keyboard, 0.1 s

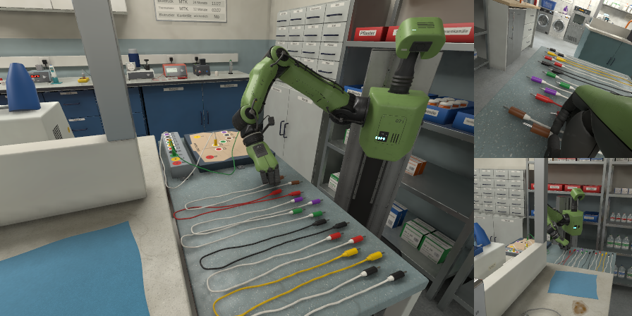R 117 406 634, 26 96 6, 24 -1 -97, 0, tips 17 37 106, 19 52 107, 7 44 67, -10 41 59. Base. Camera 411, 0 45 89, 100 -1 0

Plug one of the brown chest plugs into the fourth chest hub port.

> a10 r15 k2 q1 j1 thumb -1 -4 2 index -1 4 2 middle 0 0 -1 ring 0 1 -2
